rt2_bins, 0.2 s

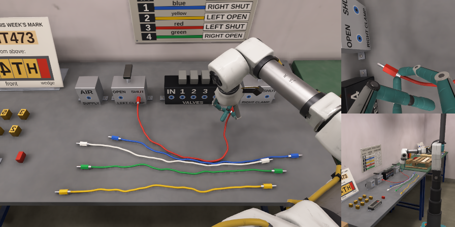R 552 -465 930, 26 -28 -92, -63 67 -38, 35, tips 0 53 154, 8 3 200, -9 3 200. Base. Camera 40 -193 1594, 62 -7 -78, -13 -99 -2

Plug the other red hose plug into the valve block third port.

0 137 152 126 128 126 157 226 128 128 128 128 128 128 128 128 128 128 128 128
